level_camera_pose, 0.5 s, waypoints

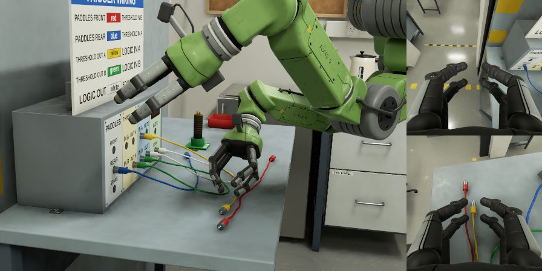R 66 363 1055, -29 65 -70, -92 0 38, 22, tips 18 -19 147, 18 19 147, -18 19 147, -18 -19 147. L -99 136 754, -77 62 17, 21 -1 98, 26, tips 18 21 147, 18 -21 147, -18 -21 147, -18 21 147. Base. Camera 1300, 1 23 97, 100 -3 0
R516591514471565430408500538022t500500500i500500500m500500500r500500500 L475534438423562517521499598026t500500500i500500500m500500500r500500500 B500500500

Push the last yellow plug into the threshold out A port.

R516598511471565430408500538016t500503500i500497500m500497500r500503500 L475534439423562517521499598025
